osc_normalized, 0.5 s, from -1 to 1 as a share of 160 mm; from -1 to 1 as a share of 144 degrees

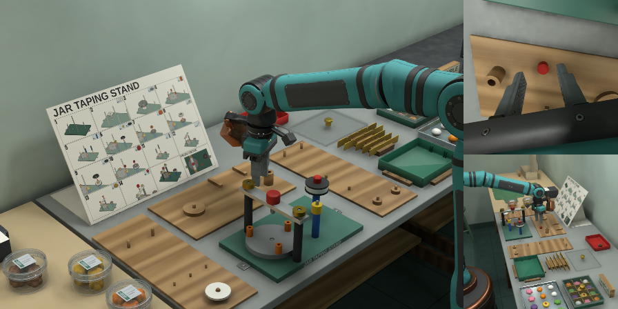R 685 -81 62, 0 0 -100, -20 98 0, 42. Base. Camera -201 1247 997, 52 -71 -48, -81 -59 0

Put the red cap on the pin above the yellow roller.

[0.092, 0.022, -0.246, 0.000, 0.000, 0.000, 0.23, 0.000, 0.000, 0.000]
